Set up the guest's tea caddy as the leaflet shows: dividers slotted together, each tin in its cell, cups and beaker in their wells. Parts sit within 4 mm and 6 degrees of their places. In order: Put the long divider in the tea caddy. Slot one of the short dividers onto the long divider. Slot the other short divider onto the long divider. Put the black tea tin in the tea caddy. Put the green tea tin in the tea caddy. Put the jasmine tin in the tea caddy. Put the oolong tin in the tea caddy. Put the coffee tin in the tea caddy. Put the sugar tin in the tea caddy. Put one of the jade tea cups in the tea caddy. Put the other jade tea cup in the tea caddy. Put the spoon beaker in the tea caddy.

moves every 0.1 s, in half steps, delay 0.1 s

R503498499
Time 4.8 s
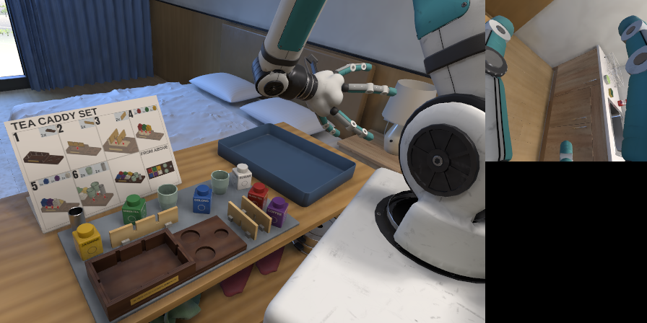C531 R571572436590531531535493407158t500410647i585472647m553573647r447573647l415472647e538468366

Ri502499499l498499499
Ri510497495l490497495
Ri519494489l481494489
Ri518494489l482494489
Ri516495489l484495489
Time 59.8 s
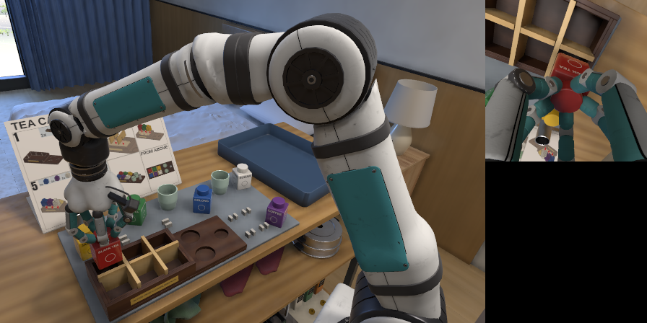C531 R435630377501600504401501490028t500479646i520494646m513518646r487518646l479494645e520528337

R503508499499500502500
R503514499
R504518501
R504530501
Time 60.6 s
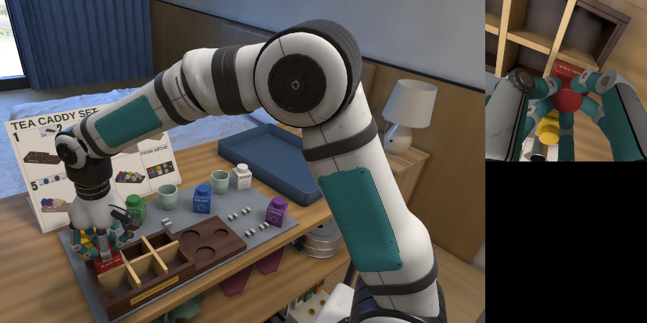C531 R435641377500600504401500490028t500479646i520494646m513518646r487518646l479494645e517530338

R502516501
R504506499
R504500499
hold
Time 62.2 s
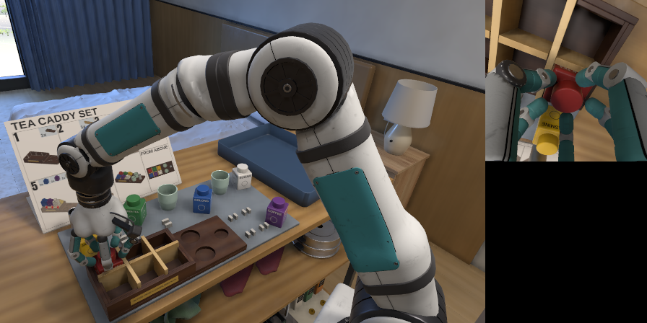C531 R435644377500600504401500490049t500468646i531490646m519526646r481526646l469490646e515531339

hold
Ri499500500
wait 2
R502484501
R503468505
R504454528501504503500
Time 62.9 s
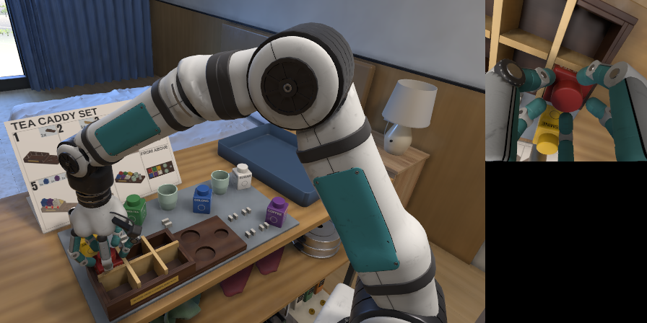C531 R434643377500600504401500490049t500468646i531490647m519526647r481526647l469490646e516530339

R503452558501510503500
R503468583499514504500
R502490599499516504500
R502498606501518504500
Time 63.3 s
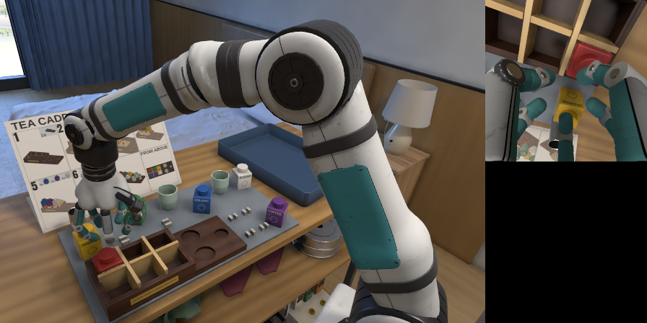C531 R435635388498600504400499496049t500468646i531490647m519526647r481526647l469490646e518530342

R502498606501518504500
R503498604501518504500
R503500604501518504500
R503508597501516504500
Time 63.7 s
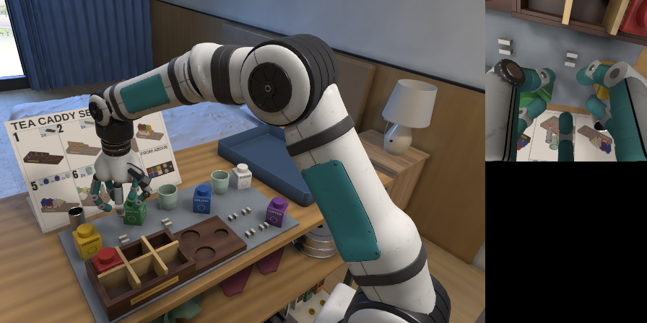C531 R434635412496600504401496510049t500468646i531490647m519526647r481526647l469490646e514536352

R503518583503514503500
R503526551501510503500
R500528519
R501516503502500501500
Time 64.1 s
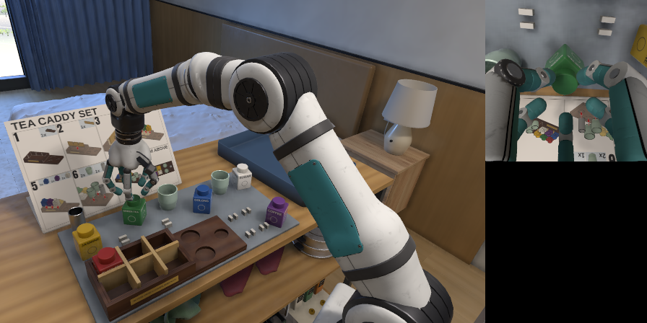C531 R435639429495600504402494520049t500468646i531490647m519526647r481526647l469490646e511544362

R503504499
hold
hold
R503510499
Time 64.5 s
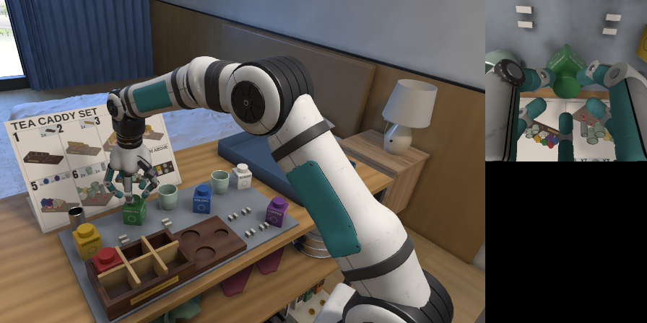C531 R434641429494600505402494520049t500468646i531490647m519526647r481526647l469490646e510545362

R503522499
R501526498
R501520498
R503510499
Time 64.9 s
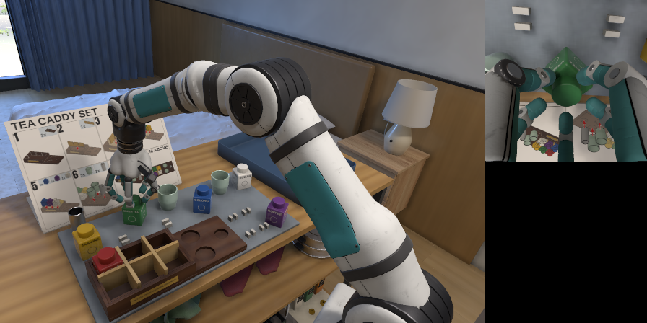C531 R434645429495600505402494520049t500468646i531490647m519526647r481526647l469490646e509546363

hold
hold
Ri498501500m499499500r501499500l501500500
Rt500504500i495502500m497496500r503496500l504501500
Rt500508500i492503500m495493500r505493500l507502500
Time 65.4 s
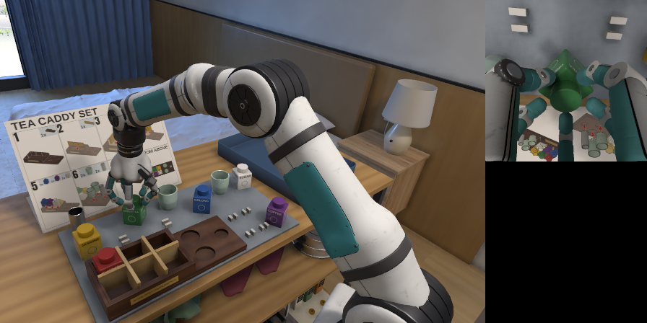C531 R434647429494600505402494520048t500468646i530490647m519525647r481526647l470490646e509546363

Rt500510501i490503500m493491500r507491500l510503501
Rt500511501i490503500m493491500r507491500l511504501
Rt500504500i495502500m496496500r504495500l505502500
Rt500506496i491503495m494493495r506492495l509503495
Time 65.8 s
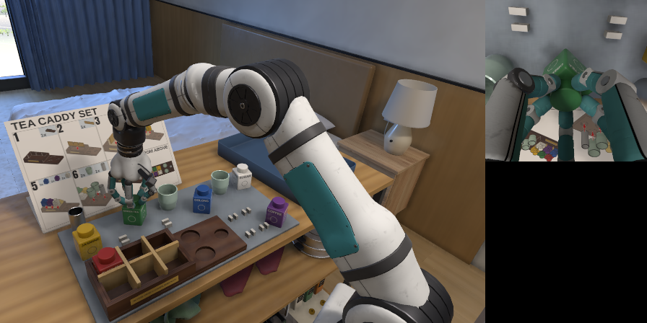C531 R434646429494600505402493520031t500477648i522493648m514519648r486519649l477493649e509546363

Rt500517489i476508484m485479484r516479483l524508484
Rt500526483i465511473m478470473r522470472l534511474
Rt500528482i463512470m477468470r524468469l537512470
Rt500529480i461513467m476467467r525466467l539513468
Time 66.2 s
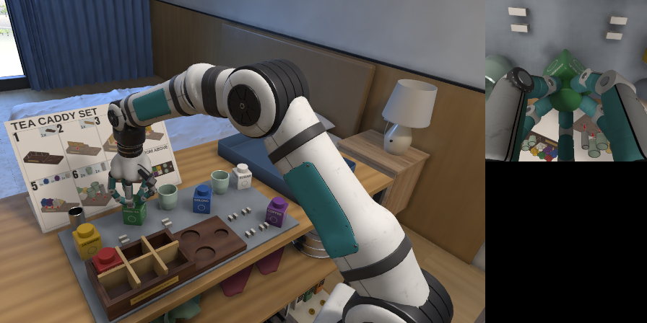C531 R434647429494600505402494520028t500478646i521493646m513517646r487518646l479493646e509546363

Rt500529480m475467467r525466467
hold
R502496501i461513467
R502484501r525466466
R503468499
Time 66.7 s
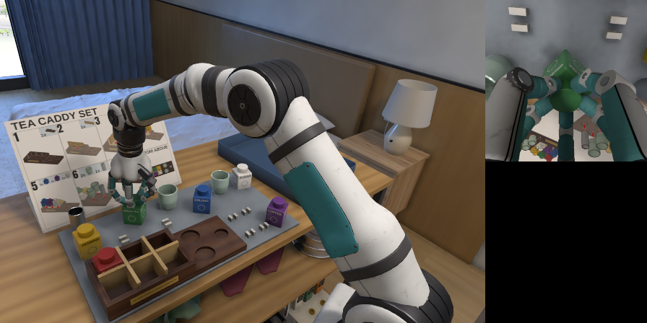C531 R434647429495600505402494520027t500478646i520494646m513517646r487518646l479493646e509546363

R505444491499496502500
R509426480499490502500
R516424457500480500500
R523436434501468498500
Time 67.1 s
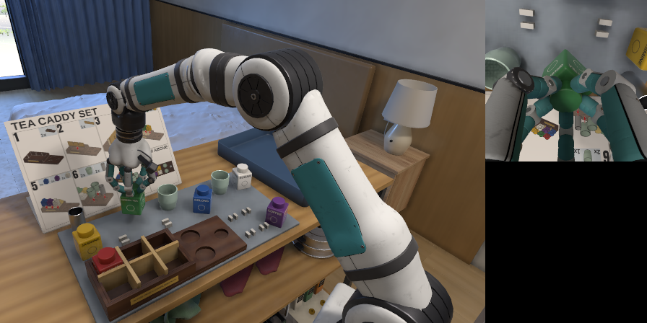C531 R435634426493600505401493515027t500478646i520494646m513517646r487518646l479493646e512542360

R526460418499460497500
R529482408498456499500
R529494407498454499500
R529496407499454497500
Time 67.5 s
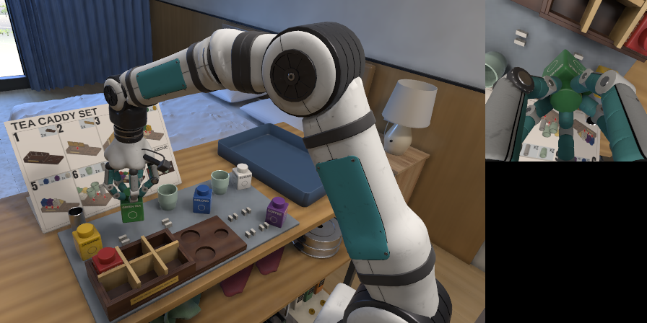C531 R441627407493600503402493484027t500478646i520494646m513517646r487518646l479493646e521531349

R528498410499456497500
R526500418498462499500
R519508445498474499500
R510514474498488499500
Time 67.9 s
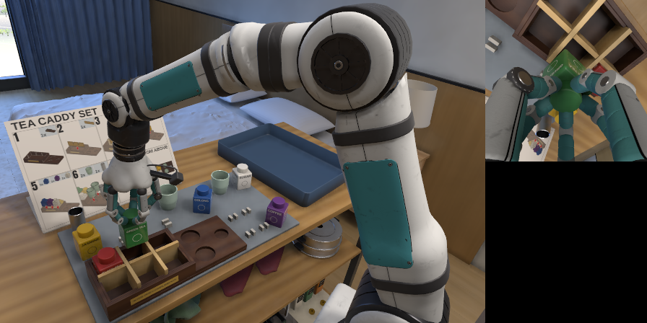C531 R446627389493600500411494455027t500478646i520494646m513517646r487518646l479493646e529525339

R504510493498496499500
R504502499
hold
hold
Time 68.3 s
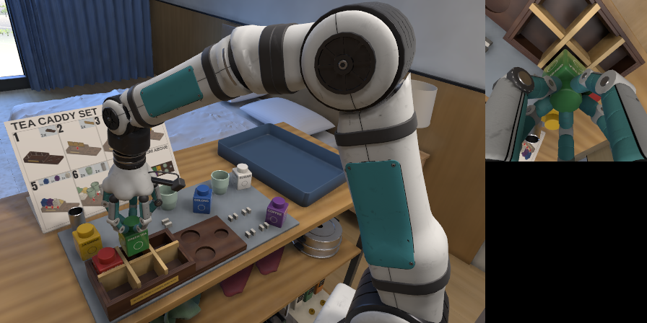C531 R447630387494600499413494452027t500478646i520494646m513517646r487518646l479493646e529524338

R502502501
R503510499499498502500
R503516499
R504520501
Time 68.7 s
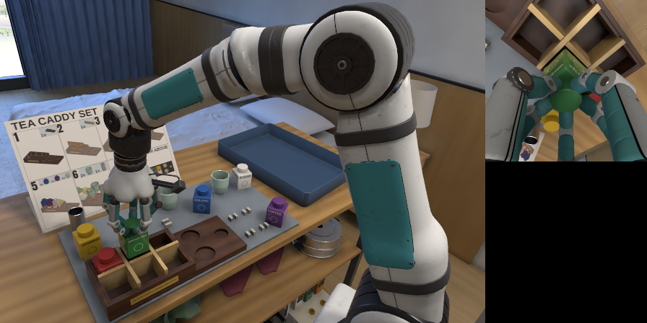C531 R447631387493600499413494451027t500478646i520494646m513517646r487518646l479493646e529524338

R504530501
R502538501
R503540499
R503536499
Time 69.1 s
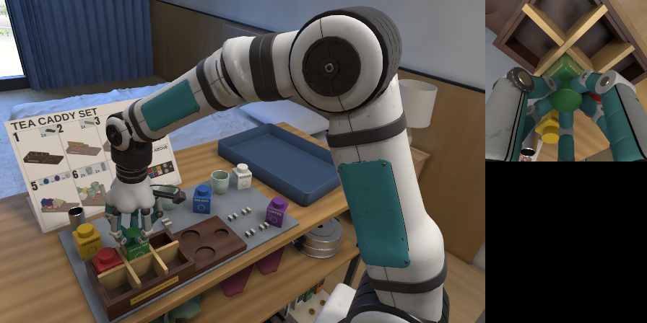C531 R447639387493600499413494451027t500478646i520494646m513517646r487518646l479493646e527526340

R504526501
R504516501
hold
hold
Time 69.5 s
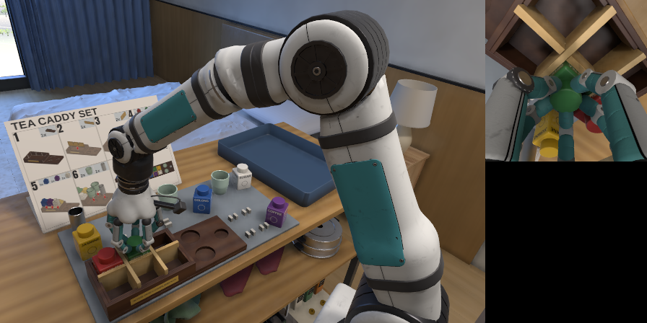C531 R447644387493600499413494451027t500478646i520494646m513517646r487518646l479493646e524527341

hold
R502498501t500515492i477508486m486480486r514480486l522507487
Rt500500501i499500500m500499500r500499500l501500500
Rt500499500i501500500m500501500r500501500l499500500
hold
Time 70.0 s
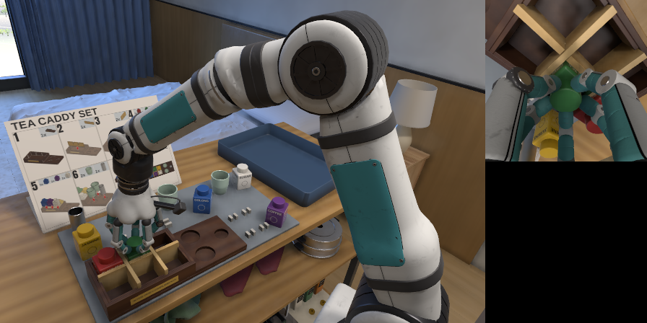C531 R447644387493600499413493451030t500477647i522493647m514518647r486519647l478493647e524527341

Rt500500499i500500499m500500499r500500499l500500499
Rt500500499i500500499m500500499r500500499l500500499
Rt500496499i504499499m502503499r498503499l496499499
Rt500491500i509497500m505507500r495507500l492497500
Ri508497500m505507500
Rt500496501i505498501m503504500r497504500l496498501
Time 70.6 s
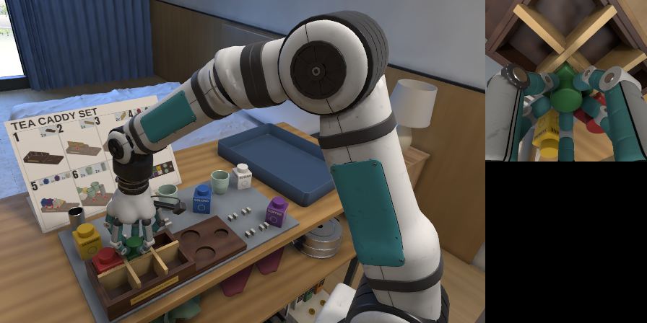C531 R447644387493600499413493451043t500470646i528491646m517523646r483524646l472491646e524527341

hold
hold
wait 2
R503486499
R500472500
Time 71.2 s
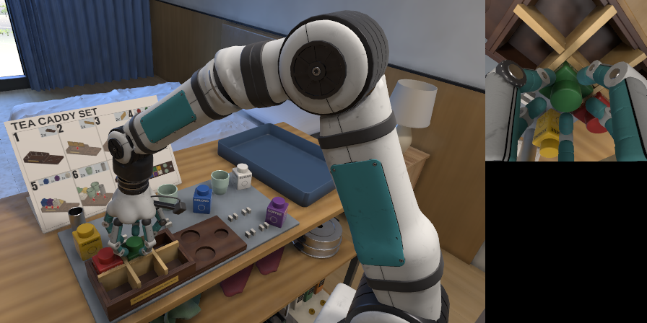C531 R447644387493600499413493451048t500468647i531490647m519526646r481526646l470490647e524527341

R483456507502498501500
R464450514502496501500
R438466523503492499500
R421488530504490499500
